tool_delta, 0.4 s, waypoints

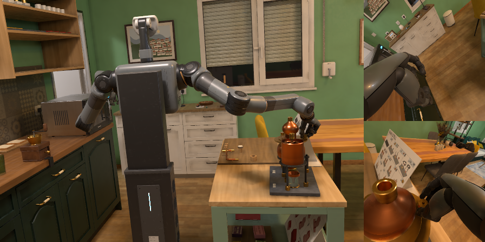R 596 459 1688, -18 92 35, 88 -1 48, 22, tips 17 27 124, 25 66 125, 6 65 124, -13 41 58. L -458 296 2175, 0 100 0, -22 0 -98, 17, tips 17 -23 108, 26 -69 109, 6 -44 75, -13 -40 67. Base. Camera 1464, -2 20 98, 100 8 0

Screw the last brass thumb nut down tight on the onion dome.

R503502499525486427504t500498500i500503500m500502500r500500500 L500500500500500500500t500501500i500500500m500500500r500500499 B500500500
